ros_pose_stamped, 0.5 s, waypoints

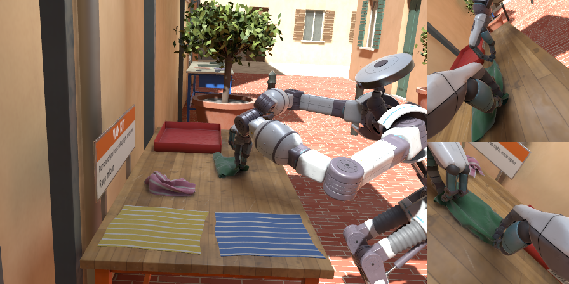R 766 -101 897, 3 0 -100, 97 26 3, 0, tips 21 51 152, 30 68 154, 6 61 152. L 760 113 889, 1 -3 -100, -18 98 -3, 0, tips 21 -53 151, 30 -71 154, 6 -68 153. Base. Camera 881 1901 1459, 0 -97 -26, -100 -2 4
right_pose: {position: {x: 0.7662, y: -0.1005, z: 0.8971}, orientation: {x: 0.609, y: 0.793, z: 0.010, w: 0.014}}
right_gripper: {position: 0.0000}
right_thumb: {thumb_x: 0.0214, thumb_y: 0.0512, thumb_z: 0.1517}
right_index: {index_x: 0.0304, index_y: 0.0683, index_z: 0.1543}
right_middle: {middle_x: 0.0064, middle_y: 0.0607, middle_z: 0.1524}
left_pose: {position: {x: 0.7603, y: 0.1130, z: 0.8894}, orientation: {x: -0.092, y: 0.996, z: -0.014, w: 0.006}}
left_gripper: {position: 0.0000}
left_thumb: {thumb_x: 0.0213, thumb_y: -0.0529, thumb_z: 0.1513}
left_index: {index_x: 0.0297, index_y: -0.0707, index_z: 0.1542}
left_middle: {middle_x: 0.0059, middle_y: -0.0675, middle_z: 0.1528}
base: {forward: 0.0000, left: 0.0000, turn_left: 0.000}

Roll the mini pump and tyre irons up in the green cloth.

right_pose: {position: {x: 0.7690, y: -0.1006, z: 0.8766}, orientation: {x: 0.609, y: 0.793, z: 0.015, w: 0.016}}
right_thumb: {thumb_x: 0.0228, thumb_y: 0.0629, thumb_z: 0.1475}
right_index: {index_x: 0.0297, index_y: 0.0592, index_z: 0.1510}
right_middle: {middle_x: 0.0058, middle_y: 0.0593, middle_z: 0.1516}
left_pose: {position: {x: 0.7663, y: 0.1142, z: 0.8741}, orientation: {x: -0.093, y: 0.996, z: -0.016, w: 0.004}}
left_thumb: {thumb_x: 0.0230, thumb_y: -0.0633, thumb_z: 0.1473}
left_index: {index_x: 0.0293, index_y: -0.0614, index_z: 0.1509}
left_middle: {middle_x: 0.0060, middle_y: -0.0662, middle_z: 0.1522}
base: {forward: 0.0001, left: 0.0000, turn_left: 0.000}
